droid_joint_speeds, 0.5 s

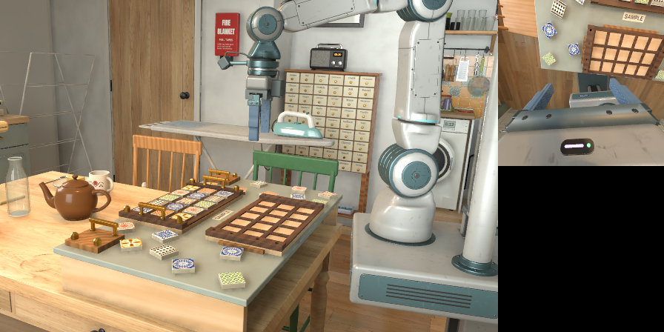R joints -14 -4 7 112 0 72 21, 394 129 402, 0 0 -100, 0 -100 0, 110. Torso joints 516. Base. Camera 201 1093 556, 21 -95 -23, -97 -23 4

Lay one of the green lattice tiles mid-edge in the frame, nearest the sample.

[-0.11, 0.21, 0.12, 0.14, -0.03, -0.34, 0.00, 0.42, 0.000, 0.000, 0.000, 0.000]
